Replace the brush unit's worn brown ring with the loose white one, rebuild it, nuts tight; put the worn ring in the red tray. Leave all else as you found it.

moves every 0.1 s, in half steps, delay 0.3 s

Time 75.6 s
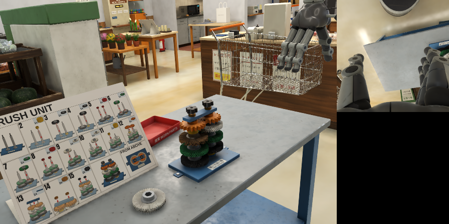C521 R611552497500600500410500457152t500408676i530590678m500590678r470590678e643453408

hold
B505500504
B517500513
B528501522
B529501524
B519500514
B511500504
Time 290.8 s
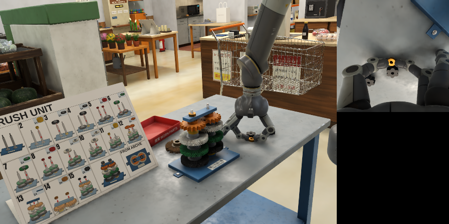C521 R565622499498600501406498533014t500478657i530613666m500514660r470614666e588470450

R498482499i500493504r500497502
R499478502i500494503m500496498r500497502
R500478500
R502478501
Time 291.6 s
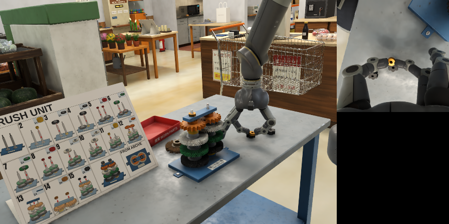C521 R565614498500600500406500533013t500477658i530600674m500514660r470608670e591466445

R500500500
hold
hold
hold
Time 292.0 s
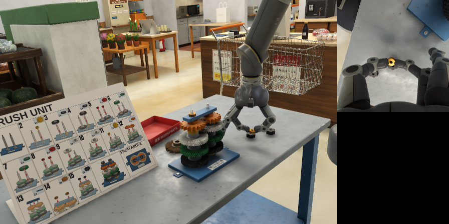C521 R565612498500600500406500533013t500477658i530600674m500514660r470608670e592465444

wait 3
R499498502496500489500
R497498500491500480500
R496500502489500476500e448528497
R497498503491500477500
R499498502494500485500
hold
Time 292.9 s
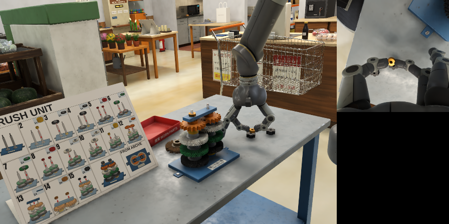C521 R565612498507600497406508533013t500477658i530600674m500514660r470608670e588467444

hold
hold
hold
hold
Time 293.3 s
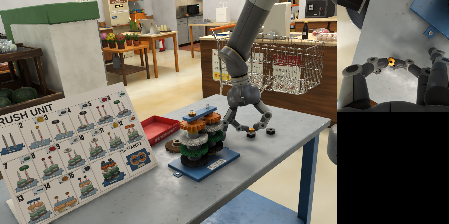C521 R565612498518598492407520532013t500477658i530600674m500514660r470608670e582471443

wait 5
R480476496500506500500
R458450494500512500500
R439426492500518500500
R428412493500522500500
R424406492500524500500
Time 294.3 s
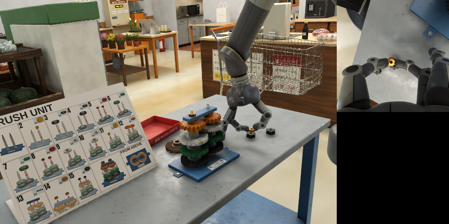C521 R563610498518598492408520534013t500477658i530600674m500514660r470608670e582471443

R422408488500526500500
R420410481498526499500
R422416469498526499500
R426432445500528500500
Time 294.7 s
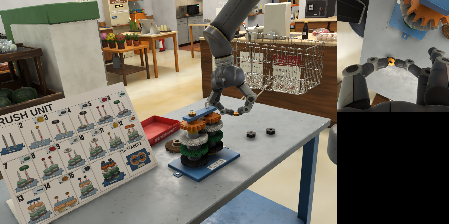C521 R551594496517598490413519546013t500477658i530600674m500514660r470608670e584467437

R434450426499528502500e498492462
R451470427497522500500
R470488442498514499500
R488498470500508500500
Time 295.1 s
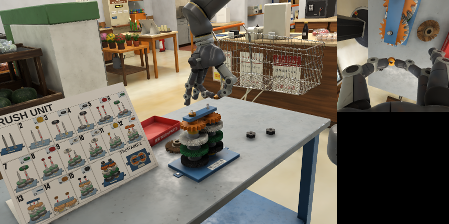C521 R532574488514598487426519565013t500477658i530600674m500514660r470608670e584466431

R498500490
hold
hold
hold
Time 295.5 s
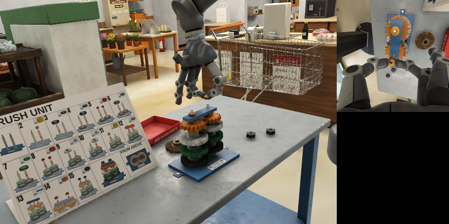C521 R524570476513598485434520573013t500477658i530600674m500514660r470608670e584465425

hold
hold
hold
hold
hold
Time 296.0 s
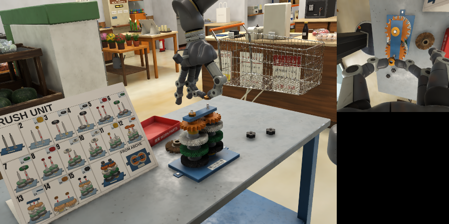C521 R524570476512598485435519573013t500477658i530600674m500514660r470608670e584465425

R500506500
R500512500
R500514500
R500512500
R500510500
R502510501
R502512501
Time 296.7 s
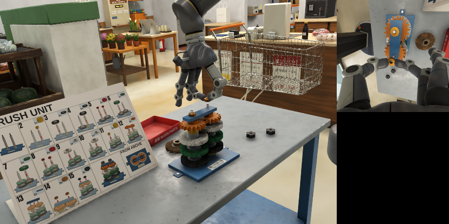C521 R524572476512598485435519573013t500477658i530600674m500514660r470608670e583465426

R500510500
hold
R501502498
R501500498
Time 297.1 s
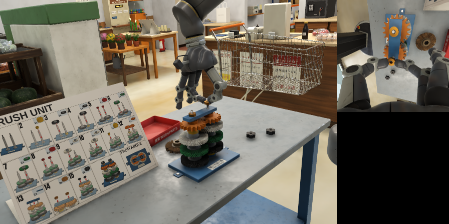C521 R524574476512598485435519573013t500477658i530600674m500514660r470608670e582466426

hold
hold
hold
R500506500
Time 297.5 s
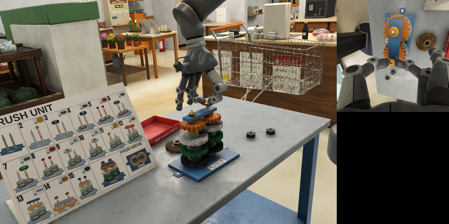C521 R524575476512598485435519573013t500477658i530600674m500514660r470608670e582466426

R500512500
R502514501
R502512501
R500506500
hold
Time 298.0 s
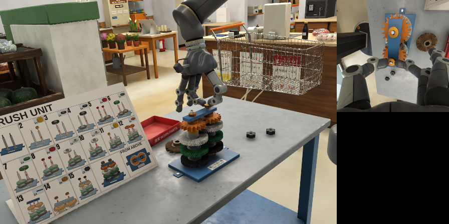C521 R524577476512598485435519573013t500477658i530600674m500514660r470608670e582466426

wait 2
Rt500502499m500498499
Rt500501500m500499500
Rt500498500m500502500
Rt500497500m500503500
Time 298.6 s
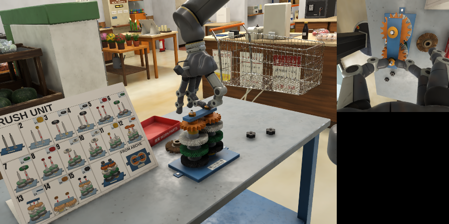C521 R524578476512598485435519573013t500477658i530600674m500514660r470608670e581467426

Rt500495500m500505500
Rt500492500i500507496m500510500r500505497
Rt500489501i500515491m500515500r500510492
Rt500493501i500516490r500510492
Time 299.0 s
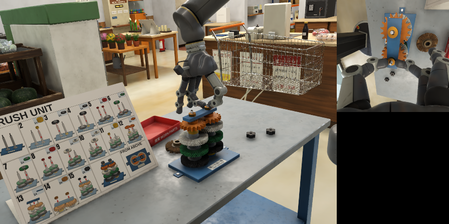C521 R524578476512598485435519573016t500476658i530600674m500515660r470608670e581467426

Ri500514490r500510492
Rt500499499i500511491r500508493
Rt500500499i500509493r500506495
hold
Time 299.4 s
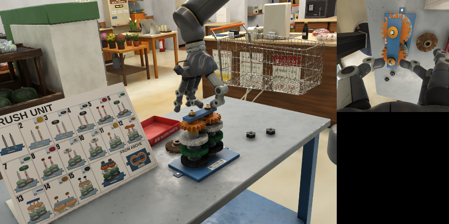C521 R524578476512598485435519573038t500467658i530612667m500529660r470615664e581467426

hold
hold
hold
hold
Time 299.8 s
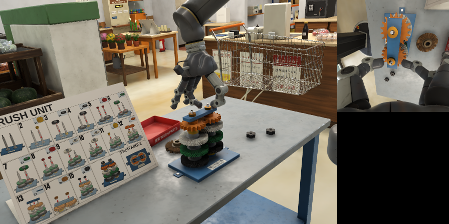C521 R524578476512598485435519573042t500466657i530624657m500532660r470624657e581467426

R500484500
R500454500
R503430503
R511422506500502500500
R530446520502510501500
R561492542505520504500
